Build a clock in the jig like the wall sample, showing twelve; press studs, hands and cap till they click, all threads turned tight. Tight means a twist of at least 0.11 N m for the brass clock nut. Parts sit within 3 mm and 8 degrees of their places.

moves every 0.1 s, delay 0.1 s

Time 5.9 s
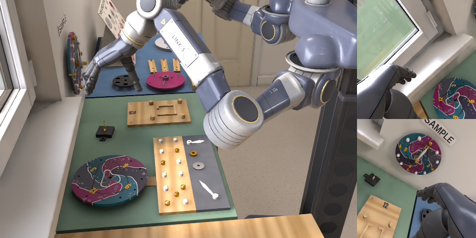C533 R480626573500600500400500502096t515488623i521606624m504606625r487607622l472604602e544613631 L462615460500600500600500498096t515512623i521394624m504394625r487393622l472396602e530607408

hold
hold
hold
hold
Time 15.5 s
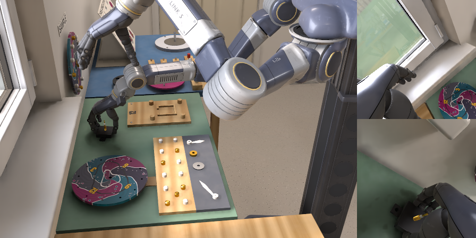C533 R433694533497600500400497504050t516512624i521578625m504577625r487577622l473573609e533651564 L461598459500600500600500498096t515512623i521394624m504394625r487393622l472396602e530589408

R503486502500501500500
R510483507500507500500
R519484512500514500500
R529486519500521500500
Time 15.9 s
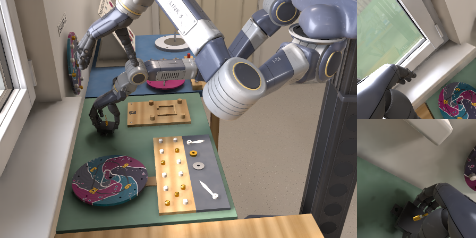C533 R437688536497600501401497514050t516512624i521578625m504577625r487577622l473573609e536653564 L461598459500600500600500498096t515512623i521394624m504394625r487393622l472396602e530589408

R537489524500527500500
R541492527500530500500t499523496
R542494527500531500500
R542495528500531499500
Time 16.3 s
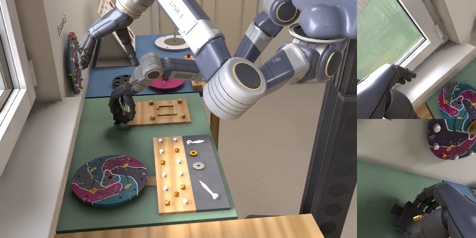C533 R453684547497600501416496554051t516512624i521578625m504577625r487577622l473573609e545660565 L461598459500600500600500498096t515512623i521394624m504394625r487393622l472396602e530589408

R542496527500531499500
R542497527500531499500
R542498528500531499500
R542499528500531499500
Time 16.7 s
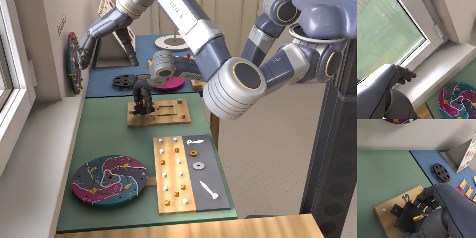C533 R470683559498600502449497586051t516512624i521577625m504577625r487577622l473573609e552663564 L461598459500600500600500498096t515512623i521394624m504394625r487393622l472396602e530589408

R540500526501530499500
R534502522501526500500
R526505517500520500500
R515507510500511499500
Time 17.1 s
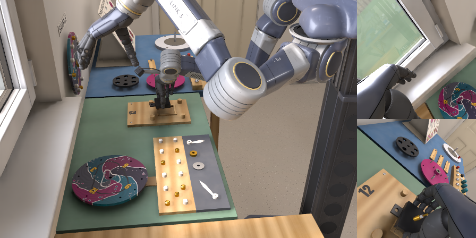C533 R484684569498600502484497599051t516512624i521577625m504577625r487577622l473573609e557665565 L461598459500600500600500498096t515512623i521394624m504394625r487393622l472396602e530589408

R506508504t498523496
R501506501
hold
R501500500
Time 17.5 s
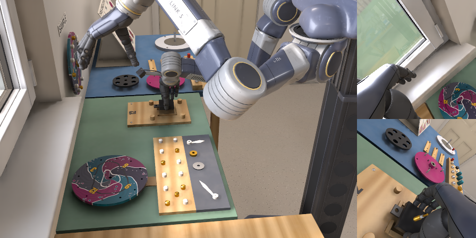C533 R485686570499600503487497599051t514512624i521577625m504577625r487577622l473573609e558666565 L461598459500600500600500498096t515512623i521394624m504394625r487393622l472396602e530589408

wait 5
R501500500
Rt501524496i499488498r501497499
hold
hold
R501501501501499503500
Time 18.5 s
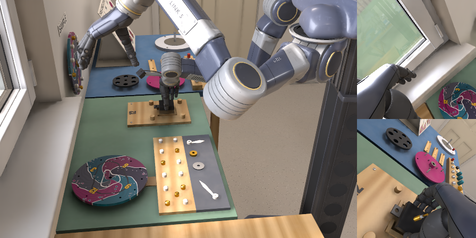C533 R485686570499600503487497599051t515512624i520577625m504577625r488577621l473573609e558666565 L461598459500600500600500498096t515512623i521394624m504394625r487393622l472396602e530589408

R501502502503499506500
R502502502503499507500
R502502501503499507500
R501503501502499505500
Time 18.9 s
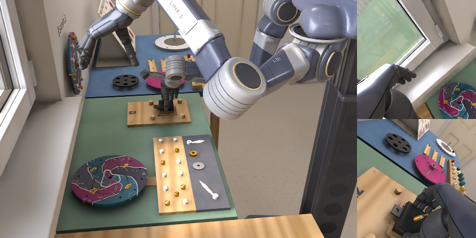C533 R485687570490599507486492599051t515512624i520577625m504577625r488577621l473573609e563668565 L461598459500600500600500498096t515512623i521394624m504394625r487393622l472396602e530589408

R501504500
R501503499
R501502498
R502501499497500500500
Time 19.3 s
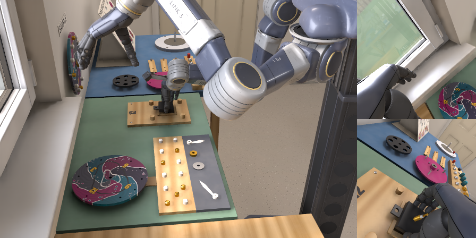C533 R485689570488599507486491599051t515512624i520577625m504577625r488577621l473573609e565668566 L461598459500600500600500498096t515512623i521394624m504394625r487393622l472396602e530589408

R502502502495500499500
R503502503496500499500
R504500502498500499500
R502500501500500496500
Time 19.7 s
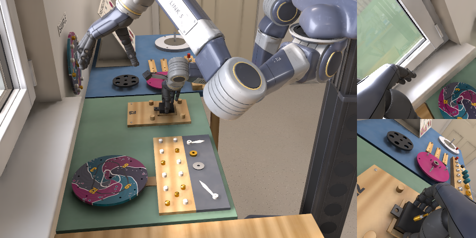C533 R486690570490599502485496599051t515512624i520577625m504577625r488577621l473573609e565668566 L461598459500600500600500498096t515512623i521394624m504394625r487393622l472396602e530589408

R500502501501500493500
R499502500500500493500
R499501500500500494500t500518498i500491499m500494499r500498500
R499501500t500506500i500497500m500498500r500499500
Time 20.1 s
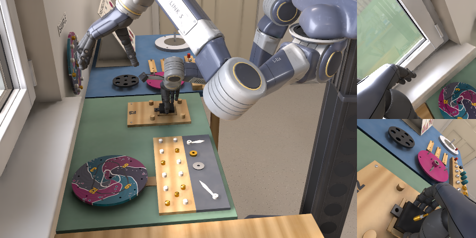C533 R486690570499600503485497599051t515512624i520577625m504578625r488577621l473573609e561667565 L461598459500600500600500498096t515512623i521394624m504394625r487393622l472396602e530589408

Rt500499500i500501500m500501500r500501500l500501500
Rt500498500i500502500m500502500r500502500l500503500
Rt500497500i500503500m500503500r500504500l500504500
Rt500496500i500504500m500504500r500505500l500505500
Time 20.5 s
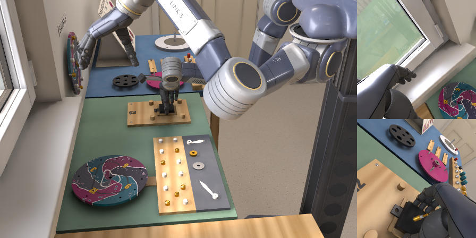C533 R485691570500600503485497599055t515510624i521580625m504580626r488580621l473575609e560667565 L461598459500600500600500498096t515512623i521394624m504394625r487393622l472396602e530589408

Rt500493500i500507500m500508500r500508500l500512500
hold
hold
Rt501500500
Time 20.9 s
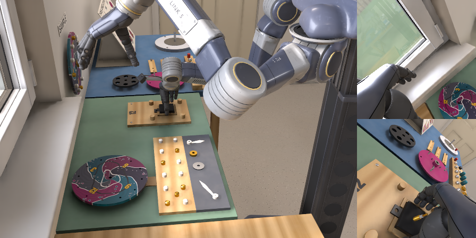C533 R485691570500600503485497599069t515503624i521587625m504588626r488587621l473587609e560667565 L461598459500600500600500498096t515512623i521394624m504394625r487393622l472396602e530589408

Rt500503500l500502500
Rt500503500
Rl500502500
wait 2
R501493501t500502500 L501507499501499500500
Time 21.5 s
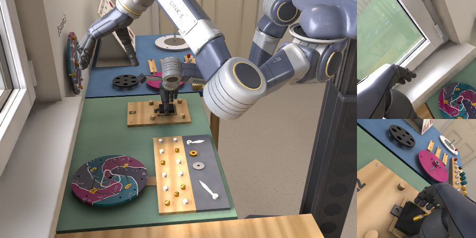C533 R485691570500600503485497599067t515505624i521587625m504588626r488587621l473589609e560667565 L461598459500600500600500498096t515512623i521394624m504394625r487393622l472396602e530589408

R501487500500499500500t500497500i500505500m500504500r500505500l500505498 L501516496503498500500
R498481495500496501500t500488500i500513500m500513500r500511500l500508497 L501528491506497500500
R493478488499492503500t500483499i500518499m500518500r500515500l500513495 L500537487509496500500
R486482476498483506500t500486498 L500542484511495500500e520539486
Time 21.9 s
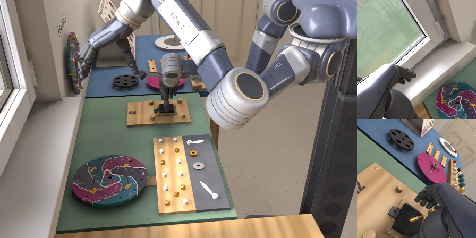C533 R485686569499600503483497598076t515502625i521593626m504593626r488593622l473591608e559666565 L461605458500600505600500501096t515512623i521394624m504394625r487393622l472396602e532596406

R479488466497475509500r500507500l499507496 L501542483512494500500
R476493461496471510500r500505500l499506497 L501542482512494501500
R475495460494471510500t500499500 L501542482513494501500
R475497460492471510500 L501542482513494501500e530543499
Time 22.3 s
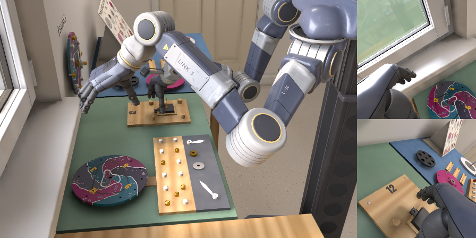C533 R475680553487599495447497585096t515488623i521606624m504606626r488606622l473602604e559666564 L461626450498597525599500510096t515512623i521394624m504394625r487393622l472396602e545619401

R474498461491471509500 L500542481513493502500e531540502
R473499461491470508500 L501542482512493502500e531540506
R473499461490470507500 L501543483512494502500e529538511
R472500461489471506500 L501543484511495502500e527535514
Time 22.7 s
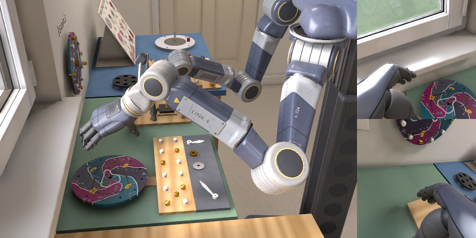C533 R464679534482595475416498554096t515488623i521606624m504606626r488607621l472604602e558666565 L461644442491590542598500520096t515512623i521394624m504394625r487393622l472396602e559637404

R472501461489471505500e481492506 L501543485510495502500e525532517
R471502461488470504500 L501543487509495502500e522528518
R471503462488470502500 L501543490508496502500e519524518
R471504462488472501500 L501544492506497502500e515521518
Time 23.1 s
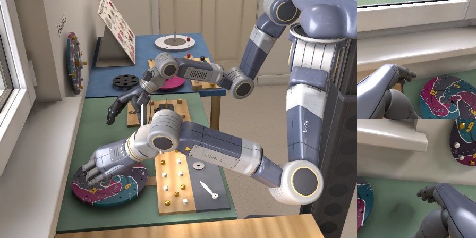C533 R452679515494589454401499512096t515488623i521606624m504606626r488607621l472604602e548661566 L461663436485582555596500527096t515512623i521394624m504394625r487393622l472396602e569649412

R472505463488473500500 L501542494504497501500e511517516
R476507469490477499500 L501536497e507512513
R482509477492483499500 L501528499e503508510
R490509488495491499500 L501519500500500501500e502505506
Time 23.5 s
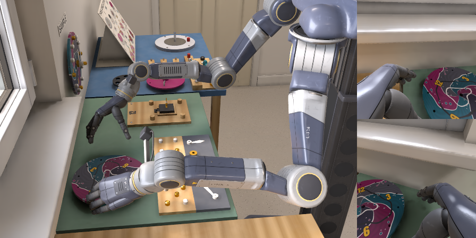C533 R442682499515581443403500475096t515488623i521606624m504606626r488607621l472604602e531649563 L461680434482579559595500530096t515512623i521394624m504394625r487393622l472396602e572655418

R498509497497497500500 L502511501
R502506501 L502505501
hold
hold
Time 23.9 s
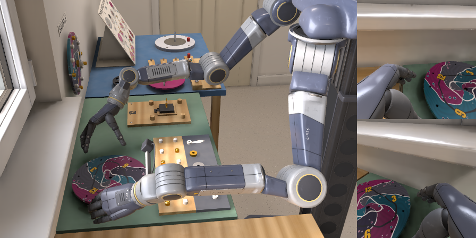C533 R441685497518579441405500470096t515488623i521606624m504606626r488607621l472604602e530648562 L461685434481579559595500530096t515512623i521394624m504394625r487393622l472396602e573656419

hold
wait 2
R501499501 L502498501
L502498502
L502498502
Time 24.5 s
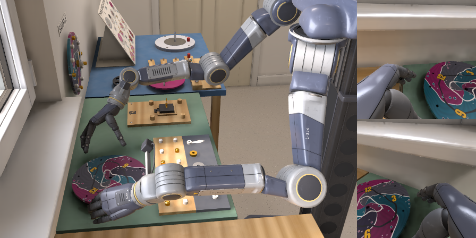C533 R441686497518579441405500470096t515488623i521606624m504606626r488607621l472604602e530648562 L461685434481579559595500530096t515512623i521394624m504394625r487393622l472396602e573656419

hold
hold
hold
Li499500500m500505500r500501500
Li497500500m500529496r500518501l500505503
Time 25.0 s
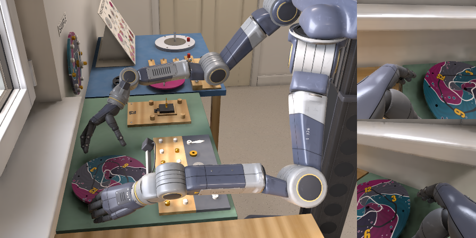C533 R441686497518579441405500470096t515488623i521606624m504606626r488607621l472604602e530648562 L461685434481579559595500530096t515512623i521394624m504395625r487393622l472396602e573656419

Li496500500m501553477r500547490l503533506
Li495500500m502552460r502562461l507560489
Lm502531456r503544450l507557460
Lm501511471r502518458l502529455
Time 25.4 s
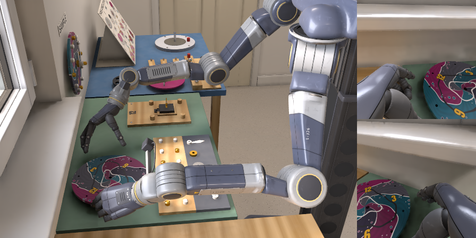C533 R441686497518579441405500470096t515488623i521606624m504606626r488607621l472604602e530648562 L461685434481579559595500530072t515512623i516395624m506454587r489458587l478456591e573656419

Ll501505469
Ll501500491
Lr500500497l501500496
hold
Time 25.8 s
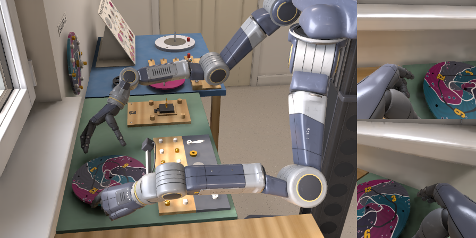C533 R441686497518579441405500470096t515488623i521606624m504606626r488607621l472604602e530648562 L461685434481579559595500530072t515512623i515395624m506457574r490460566l479461560e573656419

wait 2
Rm500499500
Ri498500500m500482499r500492501l500499501
Ri496500500m501456487r500462497l501480507
Ri495500500m502444463r502437471l505448498
Rm502460455r502446450l507438472
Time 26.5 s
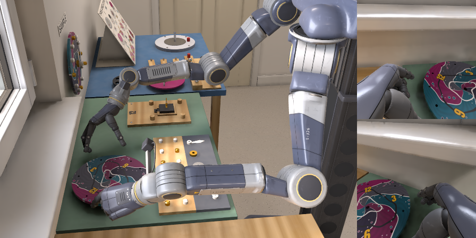C533 R441686497518579441405500470093t515488623i519606624m504585623r488593623l472599605e530648562 L461685434481579559595500530071t515512623i515395624m506457574r490460566l479461560e573656419

Rm502482468r502473454l505459454
Rr501495476l502486462
Rm500498493l500500482
Rr501500498l501500497
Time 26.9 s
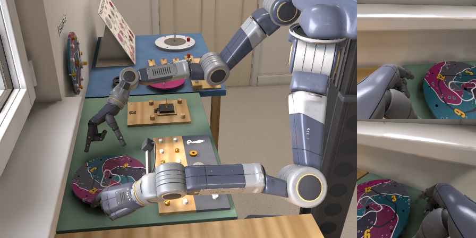C533 R441686497518579441405500470071t515488623i515604624m506544579r490539571l478538564e530648562 L461685434481579559595500530071t515512623i515395624m506457574r490460566l479461560e573656419

Rr500501495l501501497
Rr500501496
Rl500500498
R501500501t500505501i500495501 L501500501t500495502i500510502
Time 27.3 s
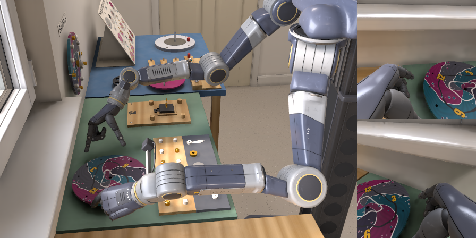C533 R441686497518579441405500470071t515488623i515604624m506543575r490540567l479539560e530648562 L461685434481579559595500530071t515512623i515395624m506457574r490460566l479461560e573656419

R500502501t500512501i500488501 L499505501t500488502
R499506500501500500500t500512501i500488501 L498510502500500499500t500489501i500509501
R499510499t500503501i500501500 L499513503t500490500i500505500
R501514498t500510501i500495500m500500498r500500498l500501498 L500515503t500498500i500504500
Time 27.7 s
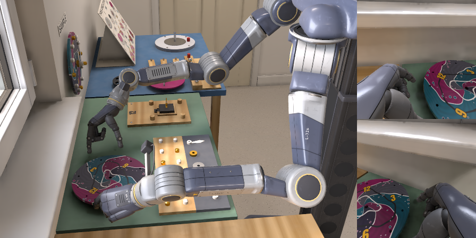C533 R440688497518579442405500470053t515499624i515592626m506543575r490540566l479539560e529647561 L460688434482579559595499530055t515501625i515405626m506457574r490460566l479461560e572657420

R502514499t500502500i500500499m500500499r500500499l500501500 L501514503t500499500i500501500
R503512499t500509500i500492500m500500499r500500499l500500499 L501512503t500495500i500506500m500500499l500500499
R503509498t500511500i500490500m500500497r500500497l500500497 L500509504t500497500i500502500m501500500
R503506496t500500499i500500499m500500501r500500501l500500501 L499505505t500496500i500506500m500500499
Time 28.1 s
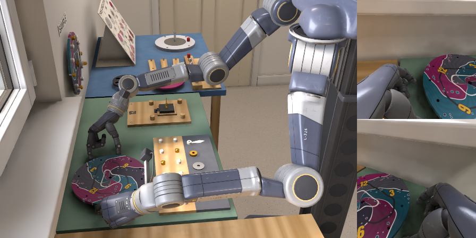C533 R441694496518579442405500470046t515505625i515589626m506543573r490540565l479539559e529647559 L460694435482579559595499530048t515497625i515411626m506457574r490460566l479461560e572658422

R503502493t500501500i500499500m500500501r500500501l500500501 L499502508t500501500i500499500m500500501
R503500491t500493499i500506499m500500502r500500502 L499500511
R504499492 L499499511i500497500
R504499494 L499499509
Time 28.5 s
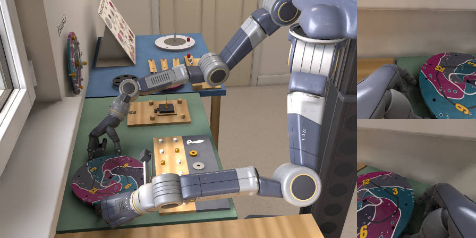C533 R441695493518579442405500470043t515507625i515587626m506543574r490540566l478539559e530647558 L459695438482579559595499530047t515496625i515411626m506457575r490460566l479461559e571658423

R503499496
hold
hold
hold
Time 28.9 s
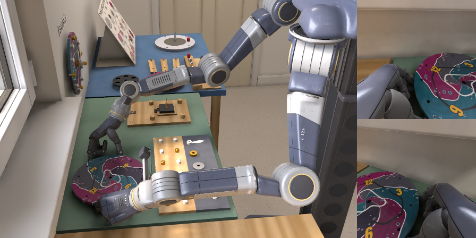C533 R442695491518579442405500470049t515503624i515590625m506543574r490540566l478539559e530647557 L458695440482579559595499530048t515497625i515410626m506457575r490460566l479461559e571659423

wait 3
R502498501
hold
hold
R501498501t501501501 L501498501
R501493501 L501493501
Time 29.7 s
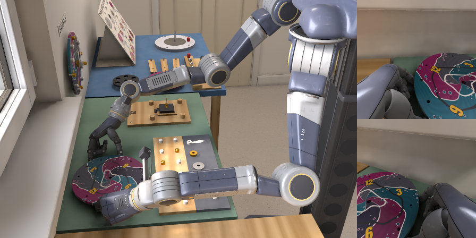C533 R442695491518579442405500470049t515503624i515590625m506543574r490540566l478539559e530647557 L458695440482579559595499530048t515497625i515410626m506457575r490460566l479461559e571659423

R502486502 L501487502e499496494
R505483508500501500500 L502483507500501501500
R510483515500503500500t500501500i500496501 L503482514500503500500
R517483528499506500500t500502500i500495501m500500498r500500498l501500498 L505483525500506500500t500500499
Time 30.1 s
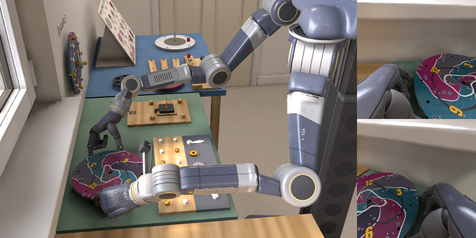C533 R444689494517579442404500472048t515504625i515590625m506543574r490540566l478539559e533650561 L459689443483579559596500528049t515497625i515410625m506457575r490460566l479461559e571658422

R524484538499508500500m500500497r500500497 L506485535500509500500
R528487544500510500500l501500497 L507487542500510500500
R528489545500510500500m500500497r500500497 L508488544500510500500t501500500e491497500
R529491545500510500500r500501498l500501498 L508491544500510500500t502500500e489496500
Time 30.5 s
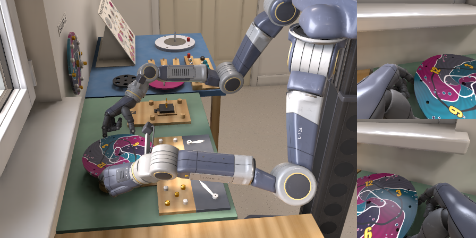C533 R453683512508579439401500486045t514505625i515587626m506543571r490540563l479539556e548661569 L461684459492579561599500514049t514497624i515410625m506457575r490460566l479461559e568657422

R529493545500510500500m500500498 L507492544500511500500e487497501
R529494546500510500500 L507493545501511500500e485498503
R529494545500510499500r500501499 L507493546501511500500t502499501e483497503
R529494544500510499500 L508494547500511500500t502499501e482496504
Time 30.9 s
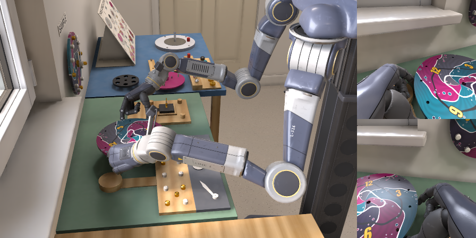C533 R465680532498579439400500502045t514505625i515586626m506543569r490541561l479540555e565668572 L463681479502579562600499498049t514497624i515410625m506457575r490460566l479461559e562656423

R529495544500510500500t501502500 L508494547500511500500e480496505
R529496544500510500500t501501500i500501500 L507494547500510501500t503499500e478495507
R529497543500510500500t501500500m500500501r500499501l500500501 L507495547500510501500t503499500e477494509
R529497543500510500500t501499500i501501500r500499502 L508496547500510500500e476493511
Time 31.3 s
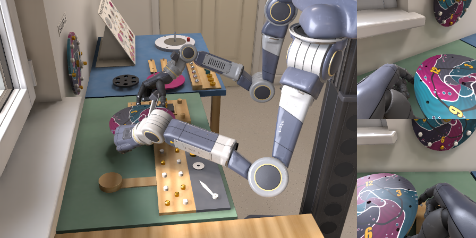C533 R476678552488579440402500519045t514505625i514588626m506543569r490541561l479540555e579670570 L466679499511579560598500482049t515497624i515409625m506457575r490460566l479461559e553654425

R529497542500510500500m500500502l500499502 L508496548500510500500i500501499e474493513
R529498541500510500500t501501500i501499500 L508497548500511500500e473492515
R528498541499510500500m501500500l501500500 L508497549501511500500e473491518
R528499541500510500500i501498500r499500499 L508497549501510500500i501500500e473491521
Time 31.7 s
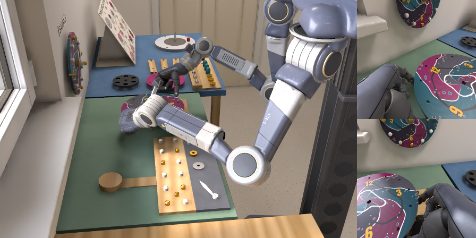C533 R487677570479579442406500534045t514505625i515588626m506543571r491541563l479539557e588670565 L469678520522579558594499466048t515497624i515410625m506457575r490460566l479461559e541650431

R528499540500510500500 L508498549500510500500e474490523
R527500538500510500500t501500500i500499500 L508499548500510501500i501500501e475490526
R524501535500509500500t500499500r500500501 L508500544500509501500i500500501e479490527
R519503528500507500500i500501500m499500501l500500501 L507502535500507500500e485493523
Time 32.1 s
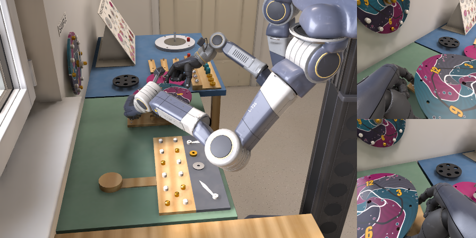C533 R497677588470579446412500548045t514505625i514588626m507543570r490540562l479540556e593669561 L471678541530579553587500451049t515497624i515410625m506457575r490460566l479461559e530646442

R514504519500505500500t501499500 L505503524501504500500m500500499e490495517
R507506509t501499500m500500502r500500501 L503505511501502500500e497499509
R502507502r500500501l500499501 L501506502
R501505499r500500501 L501504499
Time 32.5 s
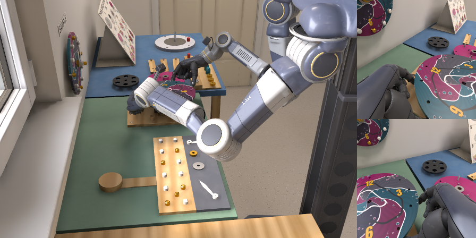C533 R500680593468579448415500552047t515504625i514589626m506543572r490540563l479540557e594669559 L472680548533579552585500448049t516497624i515410626m506457574r490460566l479461559e528645447

Rr500500501 L501501499t501498501
hold
Lt501499500
Lt500499500i500501500
Lt500497500i500504500m500500498r500500498l500500499
R500499499 L501499499t500496500i500505500m500500497r500500497l500499498
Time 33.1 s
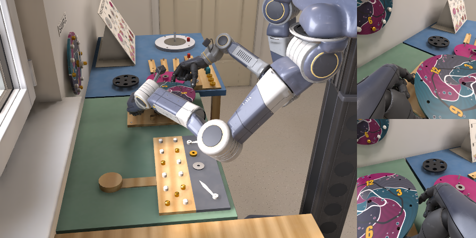C533 R500680593468579448415500552047t515504625i514589626m507543572r490540564l478539558e594669559 L472681548533579553585500448047t515496625i515410625m506457573r490460566l479461559e528645447

R500500498 Lt500497500i500503500
L501499499t501499500m500500498r500499498l501500498
Li500499500l501500499
Lt501501500
Lm500500501r500500501l500500501
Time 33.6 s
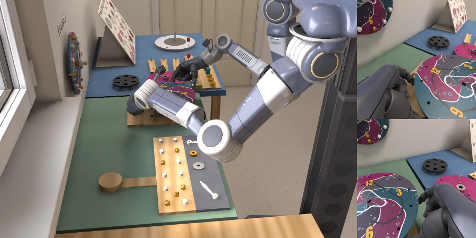C533 R500681593468579448415500552047t514504625i514589626m507543572r490540564l478539558e594669559 L472681547533579553585500448045t514495624i515412625m506457570r490459563l479460557e528645447

R501498500 L501500500t501501500i500499500
R501498500501500500500 L501500500501500501500m500500502
R501500500 L501502500r500500501l500500501
R501505499501500501500 L501506500
R501509500 L502510500t501501500
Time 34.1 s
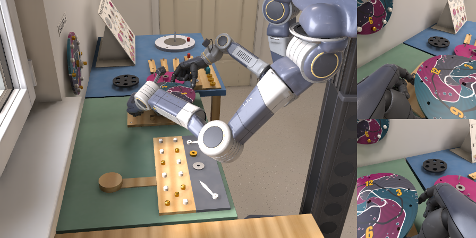C533 R500681593467579449415499552047t514504625i514589626m507543572r490540564l478539558e595669559 L472682548532578553585501448046t514495624i515411625m506457572r490459564l478460558e529646447

R501511500 L502511500r500500501
R501512499 L501512499m500500501
R501513499 L501512499
R501512499 L501512499
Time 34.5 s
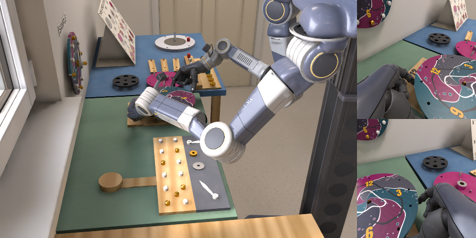C533 R500687593467579449415499552047t514504625i514589626m507543572r490540564l478539558e596668558 L472688548532578553585501448047t514496624i514411625m506457573r490459565l478460558e531648448

R501511499 L501511500
R501508499 L501508500
R500505500 L501505500
R500502500
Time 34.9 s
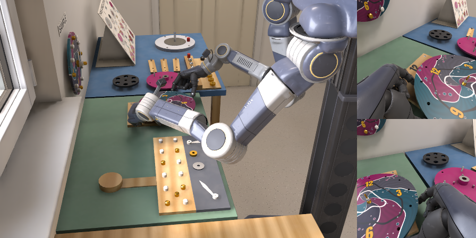C533 R500691593467579449415499552047t514504625i514589626m507543572r490540564l478539558e597668557 L472692548532578553585501448047t514496624i514411625m506457573r490459565l478460558e531649449

hold
hold
R502500499500501500500 L501499500500501501500
R502500498500502501500 L500499500
R502501498 L500499500500501501500
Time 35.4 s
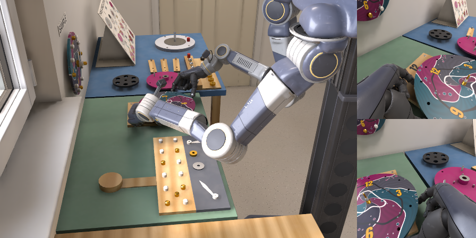C533 R500691593467579449415499553047t514504625i514589626m507543572r490540564l478539558e598668556 L472692548532579553585501447047t514496624i514411625m506457573r490459565l478460558e531649449

R501501499 L501501499
R502501501 L500501498
R503500503 L499500496
R505499506 L497499494
